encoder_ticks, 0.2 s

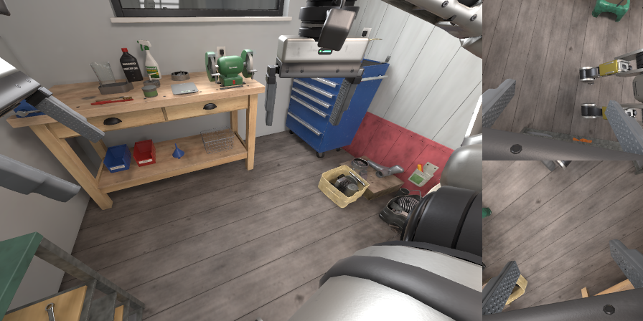R joints 153 71 -118 121 -57 108 -97, 296 -300 308, 0 0 -100, 54 84 0, 110. L joints 137 34 -117 103 -30 64 -51, 373 34 310, -11 -49 -87, -97 23 0, 110. Torso joints 408. Base. Head -33 40. Camera 110 -46 451, 64 -42 -64, -54 -84 0
3787,2852,703,3424,1402,3272,947,110,3607,2430,717,3221,1709,2782,1470,110,408,0,0,2048,1673,2503

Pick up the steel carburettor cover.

3788,2853,703,3424,1402,3273,947,110,3608,2431,717,3223,1708,2781,1471,110,408,0,0,2070,1673,2503
